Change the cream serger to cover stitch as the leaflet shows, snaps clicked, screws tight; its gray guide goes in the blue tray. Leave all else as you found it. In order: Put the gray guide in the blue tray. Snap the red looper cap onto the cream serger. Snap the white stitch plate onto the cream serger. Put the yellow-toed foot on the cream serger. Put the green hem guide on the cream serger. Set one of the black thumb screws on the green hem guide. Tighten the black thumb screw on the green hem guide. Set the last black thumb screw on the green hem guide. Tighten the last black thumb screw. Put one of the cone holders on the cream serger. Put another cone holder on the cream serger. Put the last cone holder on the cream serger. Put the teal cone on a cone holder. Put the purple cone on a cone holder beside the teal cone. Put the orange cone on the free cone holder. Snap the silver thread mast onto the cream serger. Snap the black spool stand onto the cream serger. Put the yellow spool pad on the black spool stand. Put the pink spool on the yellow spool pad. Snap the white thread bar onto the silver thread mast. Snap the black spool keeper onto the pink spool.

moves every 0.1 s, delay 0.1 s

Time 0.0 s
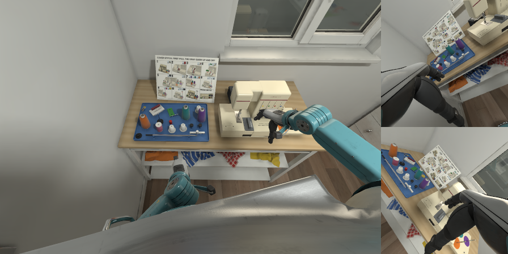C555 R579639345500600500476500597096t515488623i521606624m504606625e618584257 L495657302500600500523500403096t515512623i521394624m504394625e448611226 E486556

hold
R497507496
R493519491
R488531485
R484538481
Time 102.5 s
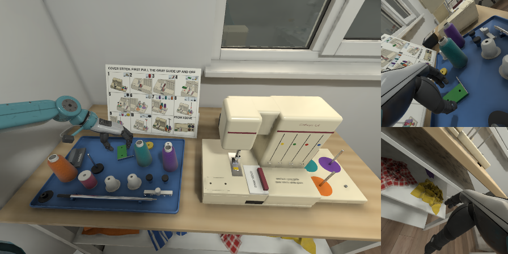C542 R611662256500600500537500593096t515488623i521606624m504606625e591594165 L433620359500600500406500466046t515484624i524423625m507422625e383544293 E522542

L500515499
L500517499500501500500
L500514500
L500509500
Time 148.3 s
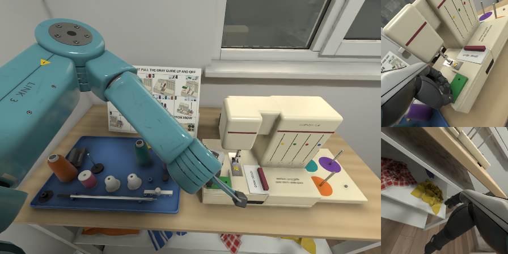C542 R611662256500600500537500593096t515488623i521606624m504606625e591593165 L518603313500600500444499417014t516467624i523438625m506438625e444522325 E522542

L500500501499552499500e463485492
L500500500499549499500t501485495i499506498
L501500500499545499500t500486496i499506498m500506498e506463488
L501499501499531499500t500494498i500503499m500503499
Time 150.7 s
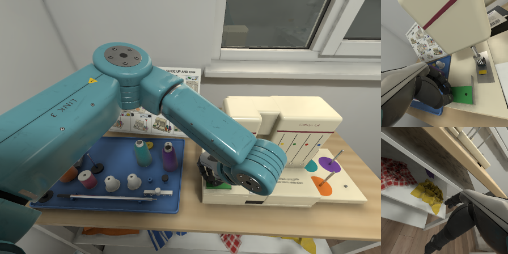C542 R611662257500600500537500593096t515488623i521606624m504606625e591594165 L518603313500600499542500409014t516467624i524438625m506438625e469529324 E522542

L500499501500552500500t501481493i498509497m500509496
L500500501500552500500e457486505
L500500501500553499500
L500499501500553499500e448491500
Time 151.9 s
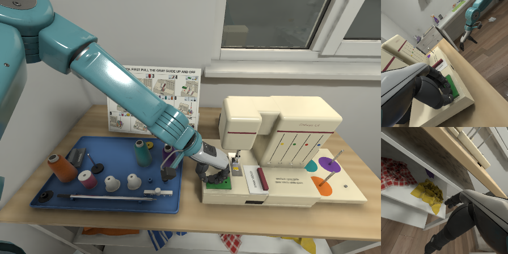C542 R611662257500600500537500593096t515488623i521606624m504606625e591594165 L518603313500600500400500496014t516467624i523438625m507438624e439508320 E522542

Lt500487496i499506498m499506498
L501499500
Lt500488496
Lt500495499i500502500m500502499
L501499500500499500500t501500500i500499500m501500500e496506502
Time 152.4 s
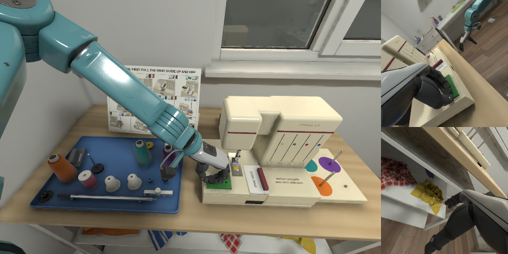C542 R611662257500600500537500593096t515488623i521606624m504606625e591594165 L518603313500600500400500496015t516468624i523438625m506438625e439508320 E522542

L501500499500487501500t500501500m501498500
L500501499500473501500t500501500i500498500m501498500
L500500500500464500500i500498500m500498500
L500500500500457500500e510524508
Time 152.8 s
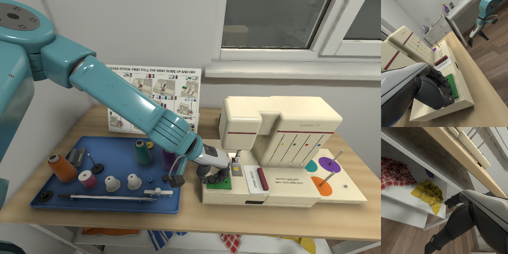C542 R611662257500600500537500593096t515488623i521606624m504606625e591594165 L518603313499600499407499464020t515470624i524436625m507435625e434520324 E522542

L501500500500451500500t501500499
L501500500501448500500i500501500e543513506
L501500499501447500500
L501500499501447500500e554507499
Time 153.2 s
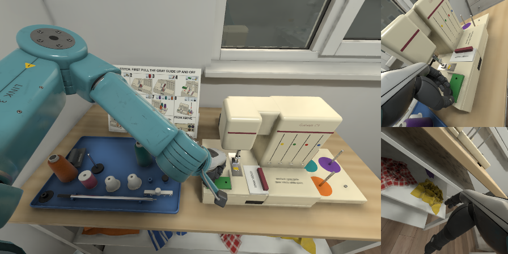C542 R611663257500600500537500593096t515488623i521606624m504606625e591594165 L518603313500600499456499410021t516471624i524436625m507435625e449527327 E522542

L500501499501447501500e552504496
L500500500501447501500
L501500500500447501500t499500501i500501501m500502501e539513492
L501501499500448501500t499501500i500499500m499500500e535505490
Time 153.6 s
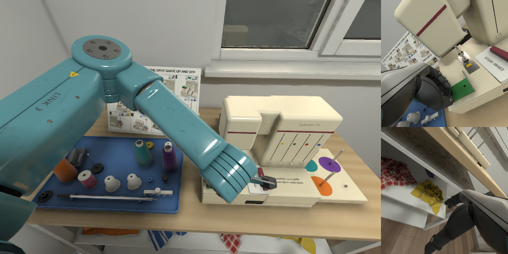C542 R611662256500600500537500593096t515488623i521606624m504606625e591594165 L518602313501600500523499403020t516471624i524436625m507435625e464529325 E522542

L500501499500452501500t500493499i500503499m500504499
L500500499500469501500t502480494i499510497m499510496
L500500500500492500500t503471489i498515495m499515494
L500500500500520500500t503472488i498515495m499515493
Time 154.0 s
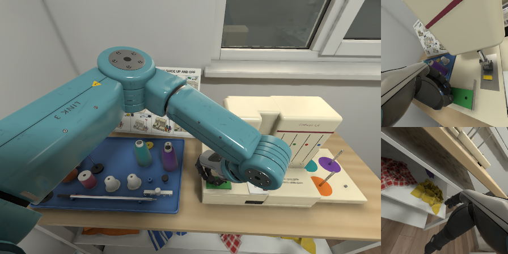C542 R611662256500600500537500593096t515488623i521606624m504606625e591594165 L518603313500600499571500429015t516468623i524438625m506437625e474533322 E522542

L500500500500541500500t503473489
L499500500500551500500t502475490m500513494e475483506
L499500500500553500500t502476491i497513496m500512495
L500500500500552500500t501478491i497511496m500511495e461485507
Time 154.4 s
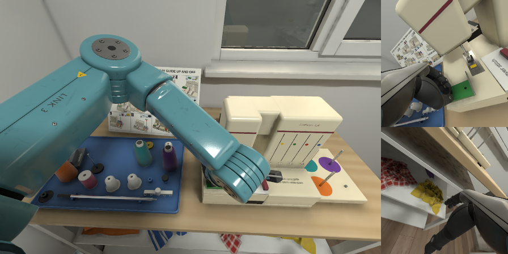C542 R611662256500600500537500593096t515488623i521606624m504606625e591594165 L518603313500600500520500402014t516467624i524439625m505438625e468528324 E522542

L500500501500552500500t501480493i498510497m500510496
L499500501500552499500t501482494i498509497m500509497e449489503
L499500501499552499500t500483494i499509497m500508497
L500500501499552500500t500484495i499508497m500507497e452490496
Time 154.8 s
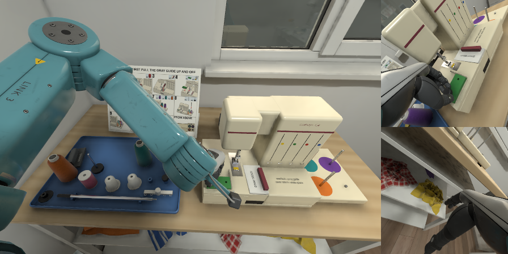C542 R611662256500600500537500593096t515488623i521606624m504606625e591593165 L518602313500600500438500422014t516468624i524439625m505438625e445522326 E522542

L500500501500552500500t500485495
L500500500500549500500e481479491
L500501500499546500500t499486496i498507498m500506498e505463488
L501500501499533499500t500494498i499503499m500503499
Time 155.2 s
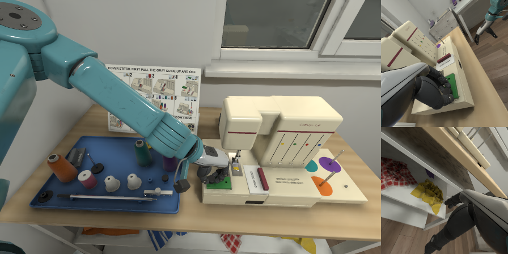C542 R611662256500600500537500593096t515488623i521606624m504606625e591594165 L518603313499600500401499483014t516468624i524439625m505438625e437512322 E522542

Lt500501500i501500500m500501500
L501500500500494500500t500501500i501499500m500499500e489515505
L500500499500477500500t500501500i500498500m500498500
L499500500500467500500t500501500i500497500m500497500
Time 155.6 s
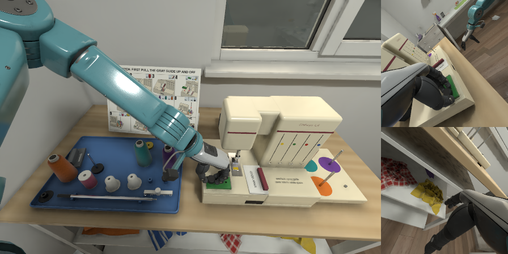C542 R611662256500600500537500593096t515488623i521606624m504606625e591594165 L518603313499600500402499481018t516471624i525438625m505437625e435515322 E522542

L500500501500459500500
L501500501500452500500i500499500e523519508
L501500500501448500500
L502499499501447500500t499501500i499499500m501499500e551509504
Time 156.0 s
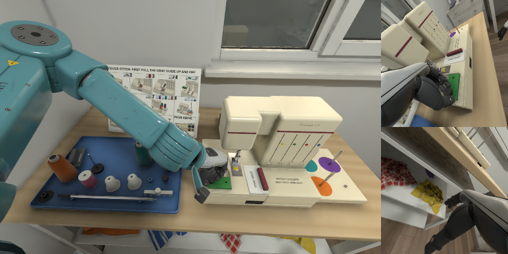C542 R611662257500600500537500593096t515488623i521606624m504606625e591594165 L518603313500600499435499424021t516471624i524436625m505435625e442525326 E522542

L501500499501447500500
L501500500501448501500e553504496
L501501500500448501500e549505493
L501500500500447501500m500501500
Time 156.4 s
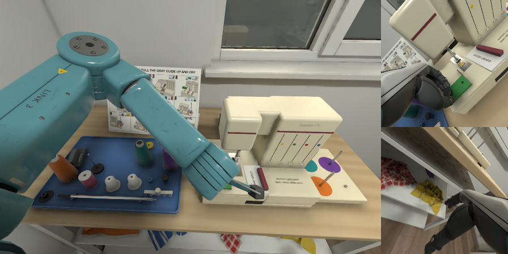C542 R611662257500600500537500593096t515488623i521606624m504606625e591594165 L518603313501600499507499400022t515472624i524435625m506434625e463528325 E522542

L500501499500447501500t500496500i500504500m500505500e536512491
L500500499500448501500e529504491
L501499499501463501500
Lt500499500i500499500m500501499
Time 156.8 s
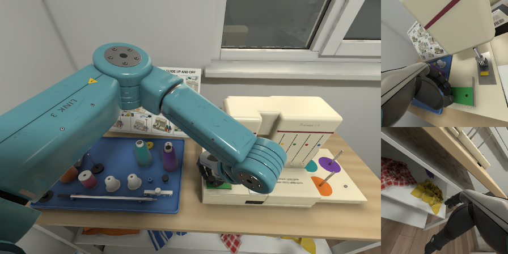C542 R611662257500600500537500593096t515488623i521606624m504606625e591594165 L518603313500600499566499425018t515470624i524437625m506437626e473531322 E522542

L500501500500512500500t502488496i499505498m500508496
L500501500500536499500t503478492i498510496m499513494
L500500500500549500500t503476491i498512496m499514494
L500499500500552500500t501476490i498512496
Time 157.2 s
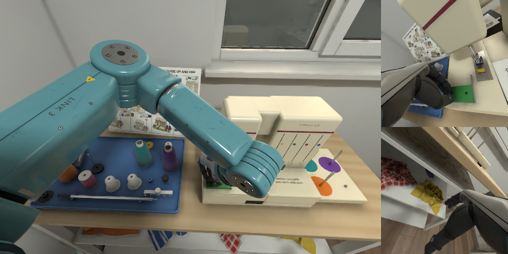C542 R611662257500600500537500593096t515488623i521606624m504606625e591594165 L518603313500600500544500410014t517467624i523438625m506438625e472530323 E522542

L500499500500553500500e464484506
L500499500500553499500t499477491
L500499501500552499500m500511495e450489504
L500499501499552500500t498479492i499511496
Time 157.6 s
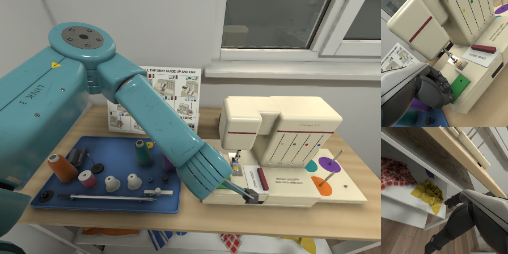C542 R611662256500600500537500593096t515488623i521606624m504606625e591594165 L518603313500600500460500409013t519467624i523438625m506440624e452523326 E522542

L501499500500553500500t496480493i499510497m500508497e450489497
L501499500500553499500t495481493
L501500499500551500500t492483493i499509497m501506497e474480492
L501500499499547500500t490485494m501505497
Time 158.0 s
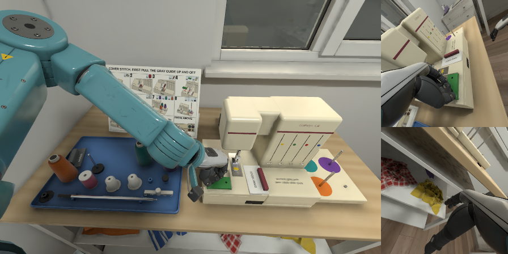C542 R611662257500600500537500593096t515488623i521606624m504606625e592594165 L518603313499600500412500453012t523466623i524438625m505441624e438520325 E522542

L501499499499538499500t494491497i499506498m501503498
L501499499500521499500t498499500i500501500m500501500
L501499499500501500500t499501500i500499500m499500500
L500500498499480500500t498502500i500498500m499499500
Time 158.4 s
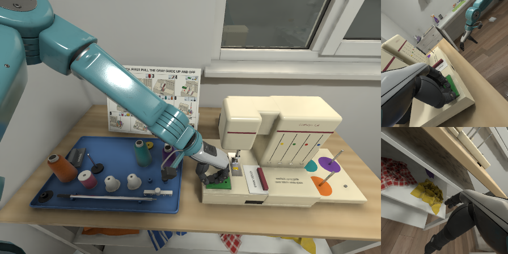C542 R611662257500600500537500593096t515488623i521606624m504606625e591594165 L518603313500600500400500494013t524467623i524438625m505440624e438509321 E522542

L499501499500465500500t498502500i500497500m500498500
L500500500501457500500i500498500
L501499500501455500500t492498501i500502501m502499501e520521508
L501499500500455500500
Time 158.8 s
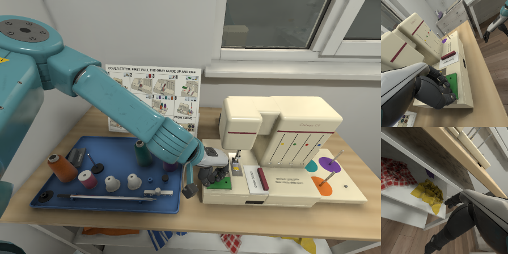C542 R611662257500600500537500593096t515488623i521606624m504606625e591594165 L518603313499600499420499439018t521469624i524436625m505437625e437524325 E522542

L501499500500461499500t494502500i500504500m501499500e533507504
L500500500501477500500t498493498m500504498
L500500500501498500500t502483494i499506497m500510496
L500500500500521500500t503480493i499506497
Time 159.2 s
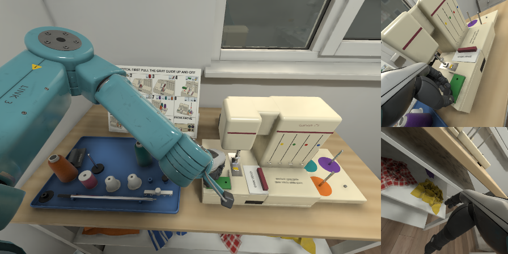C542 R611663257500600500537500593096t515488623i521606624m504606625e591594165 L518603313500600499445499416016t516469624i524439625m506437625e446526326 E522542

L499500501500537500500t503484495i499505498e467493496
L500500501500543500500t501484495i499506498
L500500500500544500500t498482494i498508498m499508497e478484493
L500500499499545500500t496482494
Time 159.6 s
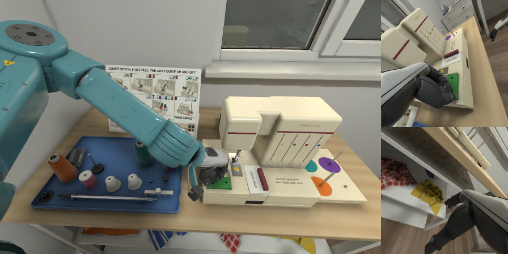C542 R611663257500600500537500593096t515488623i521606624m504606625e591594165 L518603313499600500412499453013t522467624i524438625m506440624e436524325 E522542

L500500499499539499500t493484494e509463490
L501499499500523498500t491485494i499511496
Lt488485495i499512496
Lt487486495m501504498
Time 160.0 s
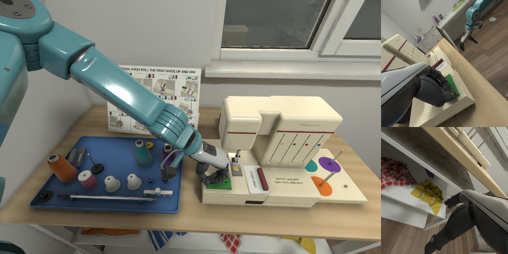C542 R611662257500600500537500593096t515488623i521606624m504606625e591594165 L518603313500600500400500495010t526464623i524438625m505441624e436512321 E522542

Lt487486495i499509497
Lt486487495i499508497
Lt486488496i499507498m501504498
Lt485489496
L500499500i499506498
L500499500t486490496m501505498
Li499505499
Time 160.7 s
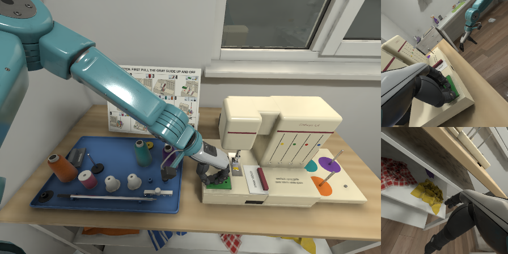C542 R611662257500600500537500593096t515488623i521606624m504606625e591594165 L518603313500600499400500495011t524465624i524439624m505439625e436512322 E522542

Li499504499m501505498
Lt494492497i499503499m501504498
Lt494496499i500502499m500502499
Lt500501500i500500499m499500500
Li500499500m500499500
Lt499502500i500498500m500498500
Lt499502500i500498500m500498500
Lt499504500i500496500m500496500
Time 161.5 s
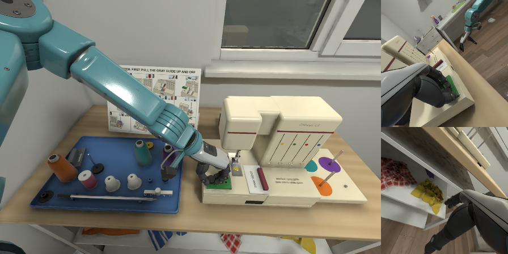C542 R611662257500600500537500593096t515488623i521606624m504606625e591594165 L518603313500600500400500495015t525467624i524438625m505437625e436511321 E522542

Lt494507500i500495500m500495500
Lt493506500m501496500
Lt493504501i499498501
hold
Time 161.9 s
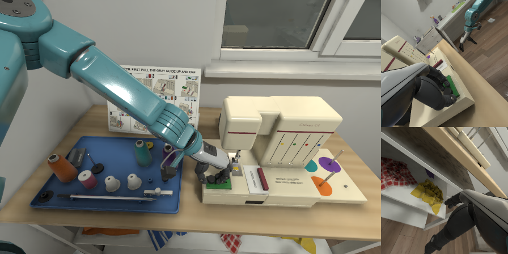C542 R611662257500600500537500593096t515488623i521606624m504606625e591594165 L518603313500600500400500496026t519474624i524432625m506432625e437511321 E522542

L500491500t497501500
L500480500i500499500m500499500e496483492
L496476501501502499500t499502500i500498500m500498501e486488492
L490480502503504497500m500498500e476496493
